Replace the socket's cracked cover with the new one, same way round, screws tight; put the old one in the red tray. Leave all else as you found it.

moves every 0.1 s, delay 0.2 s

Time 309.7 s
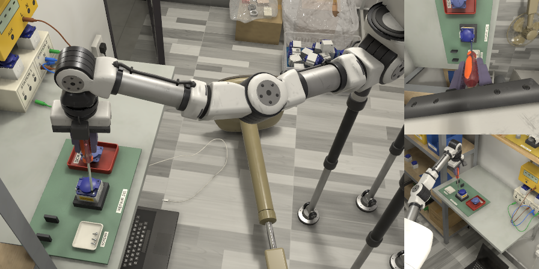C552 R438706403491600497599509496022e528678414

R498510501495558498500
R498511501495558498500e501500498
R498511501495557498500
R499511500495557498500
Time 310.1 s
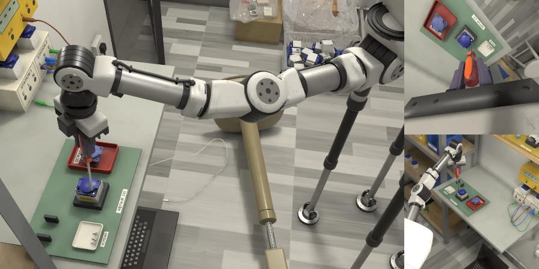C552 R438706403490599496558502418022e528677414

R499511500495558498500
R500511500495558497500
R500511500495557497500
R500511500495557497500e502501499
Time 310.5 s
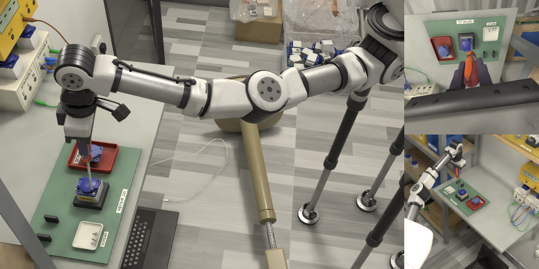C552 R438706403490599496481494402022e529677414

R500511499495557497500e501499499
R501511499495557497500
R502507499494558497500
R502507499494558497500
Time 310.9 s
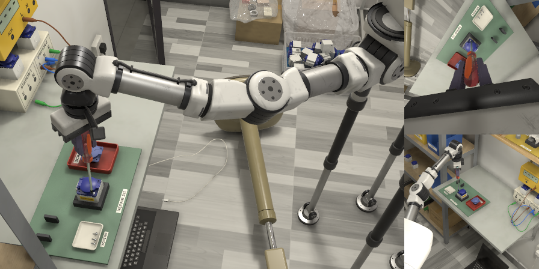C552 R437707404489599497416489447022e530676412

R502507499494557496500
R501507499494557497500
R501507499494558497500e500497501
R501507498494558497500
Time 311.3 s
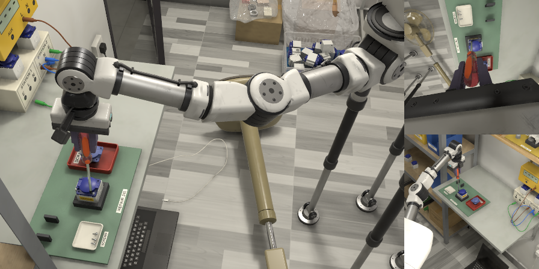C552 R438707403489599497402490515022e530677412

R501507498494557497500
R500507499494553497500
R500507499496535497500
hold
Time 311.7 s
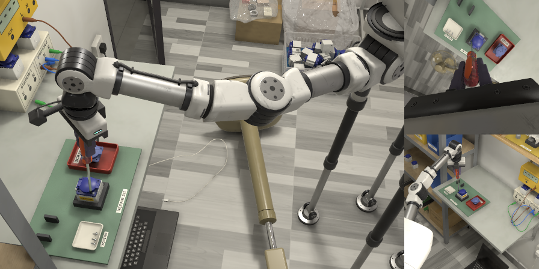C552 R438707403490599497451498587022e530675412

R501507499500503498500
hold
hold
R501503500
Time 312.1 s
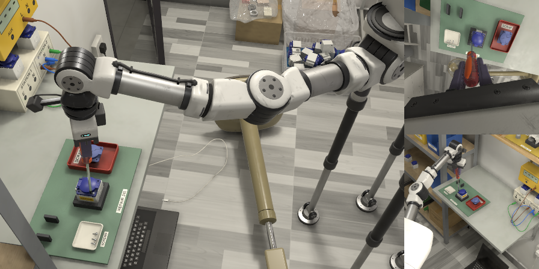C552 R438707403490599497471500596022e530675412

R501499500
R502496500
R502494500500496499500
R501494501502478500500
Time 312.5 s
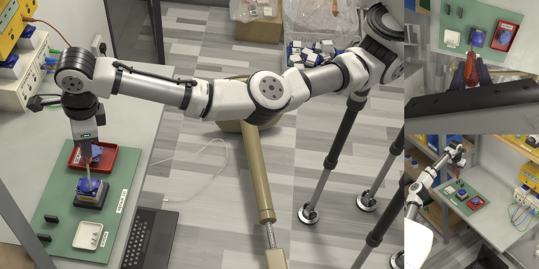C552 R438707403491600497471500596022e530675413

R500497501504457500500
R499500501506446501500e500498501
R499500501506444501500
R500499500505443501500
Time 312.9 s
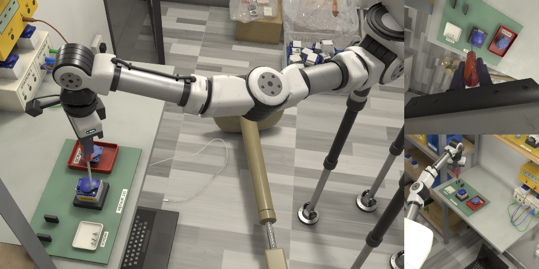C552 R438705403492600497436497577022e529674414

R500499502505443501500
R499501501505443501500
R499500500506443501500
R499500500506443501500
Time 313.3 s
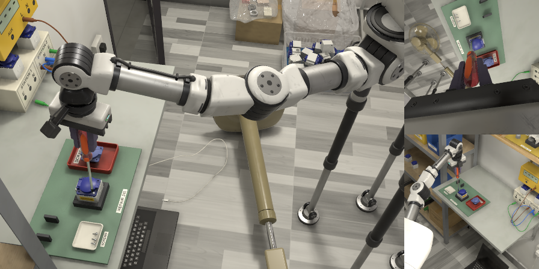C552 R438705404491600497402492517022e529674414

R499500500506443501500e499498501
R499500499506443501500
R499499498506443501500
R500500499506444500500
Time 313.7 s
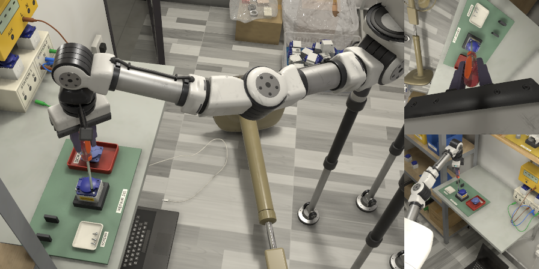C552 R437706404491600497421491440022e528675415

R500500499505444500500
R500500499505443501500
R500500499506443501500e501500499
R500500499506443501500
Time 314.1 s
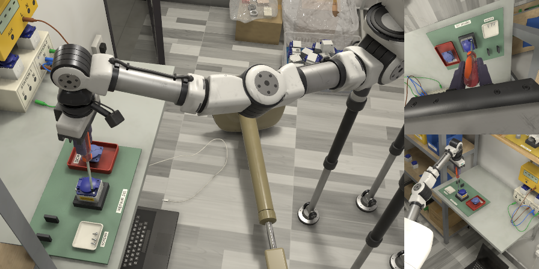C552 R437705403492600497499497400022e528675416

R500499499506443501500
R501500500506443501500
R501500499506443501500
R502500499505443501500
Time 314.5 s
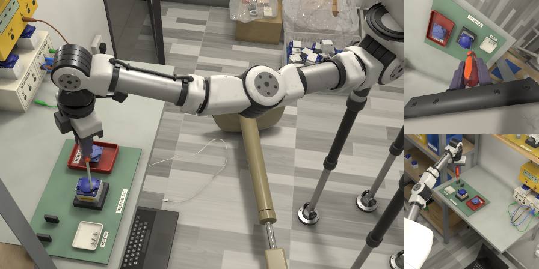C552 R437705403491600497572505431022e528676416

R502500499505443500500e501499499
R501500499506443501500
R501499500506447501500
R501500500504466501500
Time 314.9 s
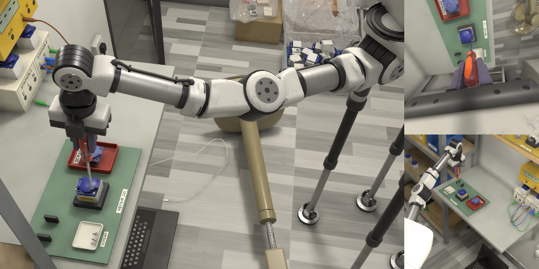C552 R438706402492600497600508495022e528677415

R500500500501486500500
hold
hold
R502500501
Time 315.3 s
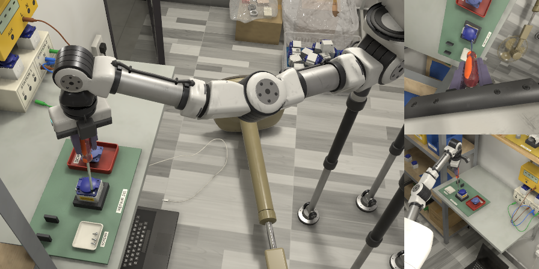C552 R438706402491600497589509545022e528677415

R503500502
R502501501
R501501500
R500504500
